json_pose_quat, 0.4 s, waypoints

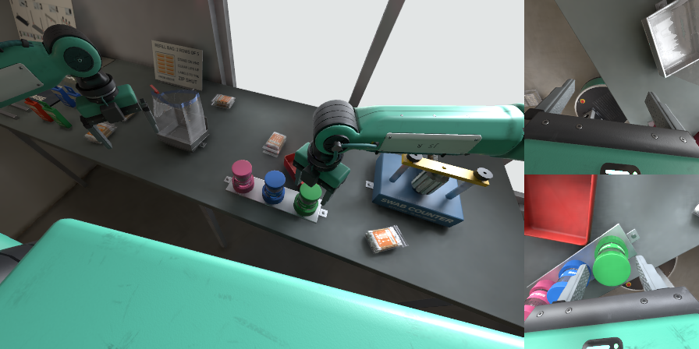R 419 -39 92, 0 -1 -100, -53 -85 1, 73. L 433 451 158, 0 0 -100, 69 -72 0, 110. Base. Camera 125 19 541, 57 14 -81, 24 -97 0
{"right": {"position": [0.419, -0.039, 0.092], "rotation": [0.004, 0.961, -0.276, 0.003], "gripper": 0.073}, "left": {"position": [0.433, 0.451, 0.158], "rotation": [0.001, -0.929, -0.371, 0.001], "gripper": 0.110}, "base": [0.000, 0.000, 0.000]}

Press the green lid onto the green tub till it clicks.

{"right": {"position": [0.410, -0.034, 0.118], "rotation": [0.003, 0.961, -0.277, 0.004], "gripper": 0.080}, "left": {"rotation": [0.000, -0.927, -0.375, 0.002]}}
